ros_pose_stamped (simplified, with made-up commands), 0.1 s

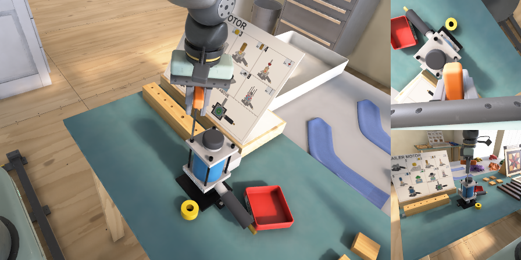R 503 -19 1094, 0 0 -100, -78 62 1, 19. Camera 200 -342 1474, 49 51 -71, 78 -62 9
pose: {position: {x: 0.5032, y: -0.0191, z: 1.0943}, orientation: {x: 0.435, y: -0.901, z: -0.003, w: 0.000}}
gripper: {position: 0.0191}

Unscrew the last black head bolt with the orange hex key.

pose: {position: {x: 0.5025, y: -0.0198, z: 1.0893}, orientation: {x: 0.391, y: -0.920, z: 0.001, w: -0.001}}
gripper: {position: 0.0000}
